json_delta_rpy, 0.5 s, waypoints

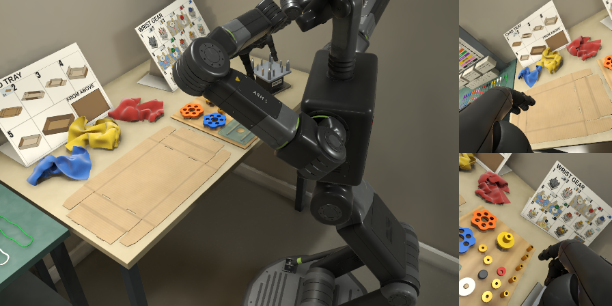R 302 -473 241, -1 2 -100, 96 -29 -2, 72, tips 15 -12 123, 15 105 124, 6 44 74, -10 40 67, -21 39 59. L 295 -60 386, 0 0 -100, -100 0 0, 96, tips 15 12 123, 21 -106 124, 4 -106 125, -13 -107 122, -28 -104 102. Base. Camera -34 1056 1069, 23 -74 -64, -96 -27 -3

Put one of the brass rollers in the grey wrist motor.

{"right": {"position": {"x": 2.7, "y": -1.1, "z": -83.9}, "rotation": {"roll": -1.5, "pitch": -0.7, "yaw": -1.4}, "thumb": {"thumb_x": -0.2, "thumb_y": 0.4, "thumb_z": 0.1}, "index": {"index_x": -0.1, "index_y": 0.2, "index_z": 0.5}, "middle": {"middle_x": 0.4, "middle_y": 0.5, "middle_z": 0.8}, "ring": {"ring_x": 0.1, "ring_y": 0.1, "ring_z": 0.1}, "little": {"little_x": 0.2, "little_y": 0.0, "little_z": 0.0}}, "left": {"position": {"x": -0.2, "y": 7.0, "z": -0.2}, "rotation": {"roll": 0.1, "pitch": 0.0, "yaw": 0.5}}}
